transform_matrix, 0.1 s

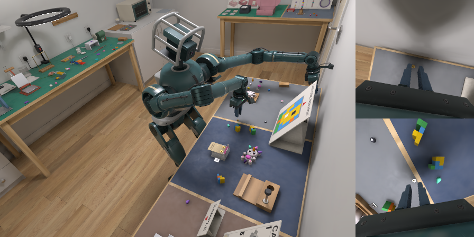R 328 124 54, 1 0 -100, 0 -100 0, 17. L 573 569 57, 31 7 -95, 25 -97 1, 17. Base. Camera 826 -714 859, -60 48 -64, 70 70 -13
right matrix: 1.000 0.003 0.006 0.328 0.003 -1.000 -0.005 0.124 0.006 0.005 -1.000 0.054; gripper: 0.017
left matrix: 0.917 0.249 0.313 0.573 0.237 -0.969 0.074 0.569 0.321 0.006 -0.947 0.057; gripper: 0.017
base: 0.000 0.000 0.000

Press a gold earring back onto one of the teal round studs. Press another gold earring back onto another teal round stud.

right matrix: 1.000 0.003 0.005 0.328 0.003 -1.000 -0.005 0.124 0.005 0.005 -1.000 0.054
left matrix: 0.916 0.249 0.314 0.573 0.238 -0.968 0.076 0.569 0.323 0.005 -0.946 0.057
